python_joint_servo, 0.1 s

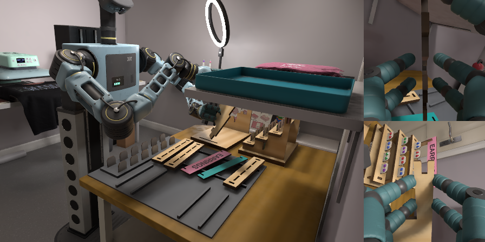R joints 58 15 -58 115 21 -69 60, 523 108 295, 73 58 -36, 46 -4 88, 16, tips 19 -16 129, 19 16 131, -19 16 130, -19 -16 130. L joints 45 53 -76 111 -98 -26 -94, 532 43 196, 66 -72 21, -74 -58 35, 22, tips 19 19 131, 19 -19 131, -19 -19 131, -19 19 131. Torso joints 627. Base. Camera 772 -860 470, -38 87 -31, 91 41 5
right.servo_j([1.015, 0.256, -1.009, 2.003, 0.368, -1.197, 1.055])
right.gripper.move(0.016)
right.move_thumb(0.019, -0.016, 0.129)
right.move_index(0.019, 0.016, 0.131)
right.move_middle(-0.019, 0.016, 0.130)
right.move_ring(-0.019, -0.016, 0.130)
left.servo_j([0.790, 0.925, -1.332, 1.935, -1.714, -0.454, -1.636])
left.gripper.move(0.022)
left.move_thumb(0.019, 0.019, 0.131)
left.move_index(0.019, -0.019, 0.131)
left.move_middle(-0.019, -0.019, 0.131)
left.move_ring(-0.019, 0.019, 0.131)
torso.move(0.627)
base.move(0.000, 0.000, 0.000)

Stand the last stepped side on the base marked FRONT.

right.servo_j([1.016, 0.256, -1.010, 2.004, 0.368, -1.197, 1.053])
right.gripper.move(0.001)
right.move_thumb(0.019, 0.011, 0.114)
right.move_index(0.019, -0.027, 0.098)
right.move_middle(-0.019, -0.027, 0.098)
right.move_ring(-0.019, 0.027, 0.099)
left.servo_j([0.801, 0.869, -1.313, 1.896, -1.675, -0.422, -1.674])
left.move_ring(-0.019, 0.020, 0.131)
